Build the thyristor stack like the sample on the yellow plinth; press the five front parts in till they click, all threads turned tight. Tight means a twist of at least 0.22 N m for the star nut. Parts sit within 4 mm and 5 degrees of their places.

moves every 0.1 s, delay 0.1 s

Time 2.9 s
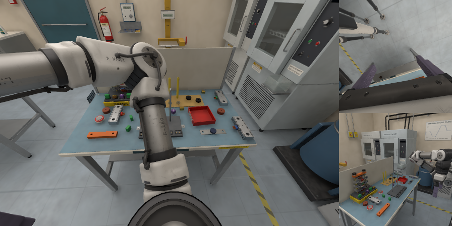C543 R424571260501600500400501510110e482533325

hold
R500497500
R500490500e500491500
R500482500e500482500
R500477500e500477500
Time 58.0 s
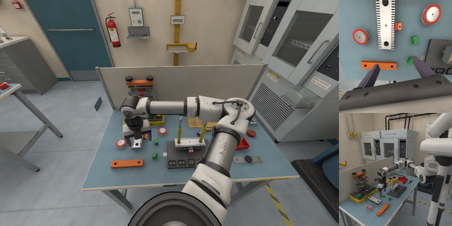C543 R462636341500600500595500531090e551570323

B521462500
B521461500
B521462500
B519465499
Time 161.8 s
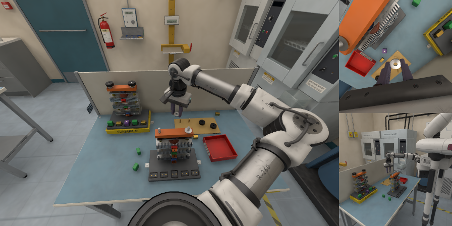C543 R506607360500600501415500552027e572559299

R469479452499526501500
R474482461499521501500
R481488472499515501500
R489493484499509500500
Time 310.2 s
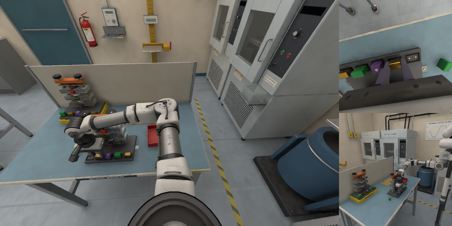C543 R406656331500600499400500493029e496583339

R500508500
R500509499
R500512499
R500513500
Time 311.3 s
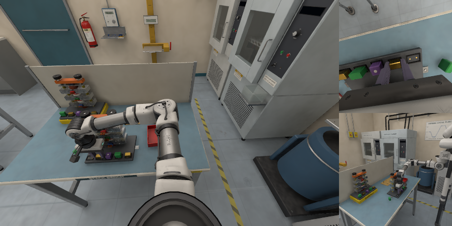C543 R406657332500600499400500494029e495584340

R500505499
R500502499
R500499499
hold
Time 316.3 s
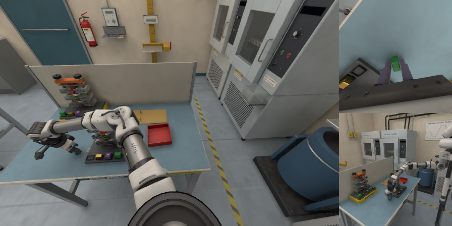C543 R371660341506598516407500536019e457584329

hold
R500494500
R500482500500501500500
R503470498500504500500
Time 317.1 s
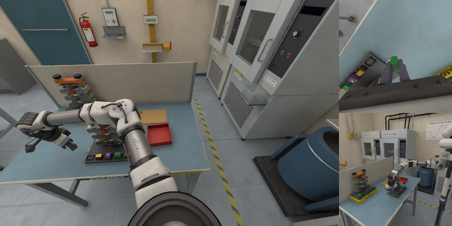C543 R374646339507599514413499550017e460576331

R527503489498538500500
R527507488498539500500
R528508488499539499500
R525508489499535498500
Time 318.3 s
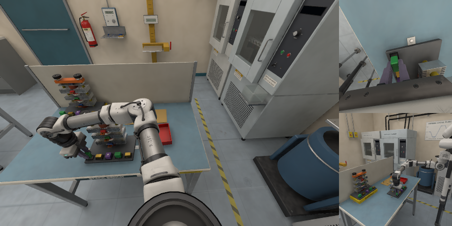C543 R394652331518598501493500600017e473580336

hold
R501501500500500501500
R501503499
R501505499
R500506500501500500500
R500505500
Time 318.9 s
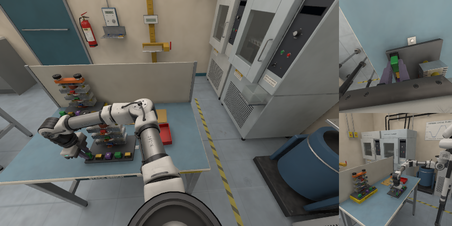C543 R394654331517599501493500600017e474581336

R500505500
R500507500
R500508500
R500510500
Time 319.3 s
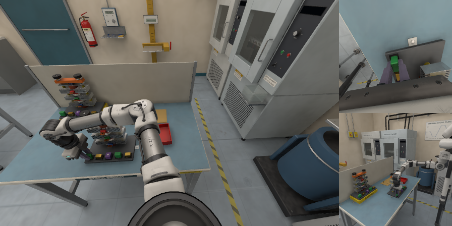C543 R394656331517599502493499600017e474582336

R500513500
R500515500
R500516500
hold
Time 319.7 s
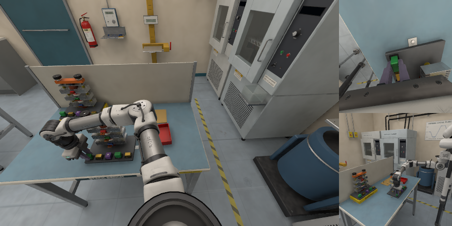C543 R394656331517599502493499600017e473582336

hold
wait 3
R500510500
R500505500
R500502500
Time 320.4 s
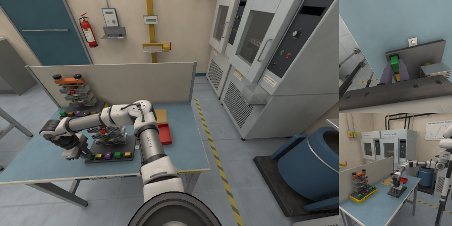C543 R394656331517598502493499600017e473582336

R500499500
hold
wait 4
R500499500500501501510
hold
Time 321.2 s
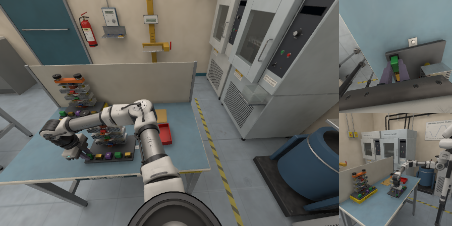C544 R394656331517599502493500600017e474582336

hold
R500500500
hold
hold
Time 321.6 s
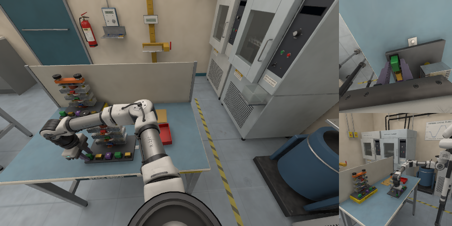C543 R394656331516599501494500600027e474582336

hold
hold
R500489500500500500523
R500475500
R500458500
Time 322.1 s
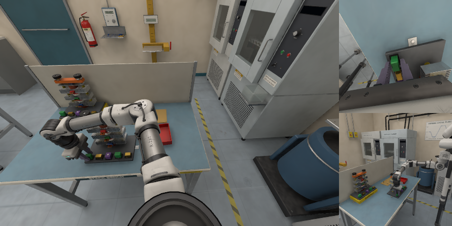C544 R394654331516599501494500600027e474581336

R502446499
R508439499
R517440498
R532451498500500501500
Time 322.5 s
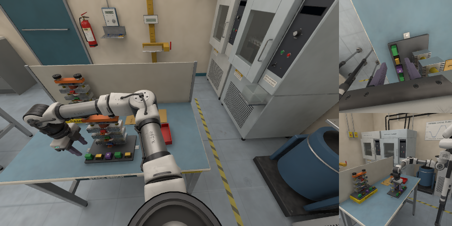C543 R396633331516599501494499600050e477570336

R547464496500500503500e551485506
R558482496499500504500
R563497496499500503500
R565507496499500503500
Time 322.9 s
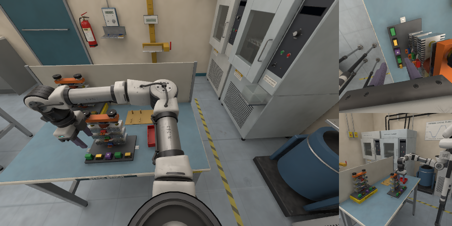C543 R413616329511599502494499600050e497562338

R564510496499500504500
R565512496499500504500
R564512495499500503500
R561511495499500503500e568518472
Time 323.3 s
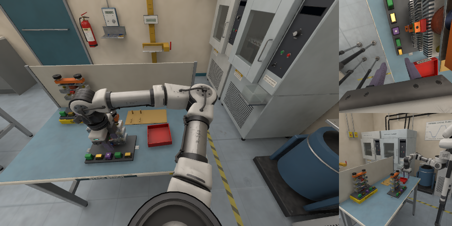C543 R441619328505600501494499600050e528566334

R555510496499500503500
R542508498499500502500
R527505498499500501500
R513503499
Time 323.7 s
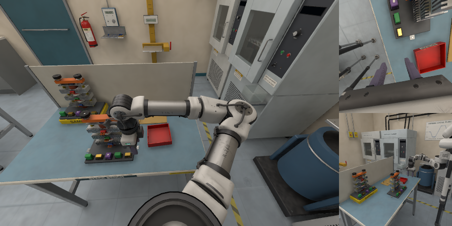C543 R463623326500600500494500600050e553572321

hold
hold
hold
hold
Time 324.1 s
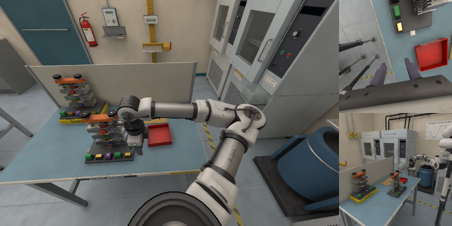C543 R467624326500600500494500600050e557573319

hold
hold
hold
hold
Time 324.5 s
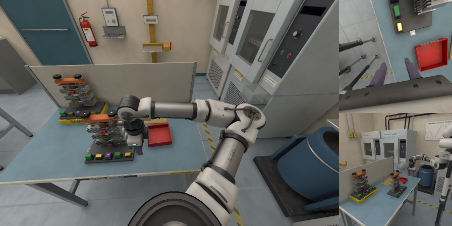C543 R467624326500600500494500600050e557573319

hold
hold
hold
hold
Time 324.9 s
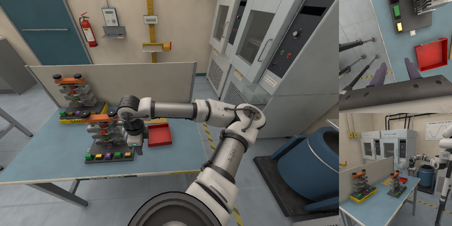C543 R467624326500600500494500600050e557573319

done
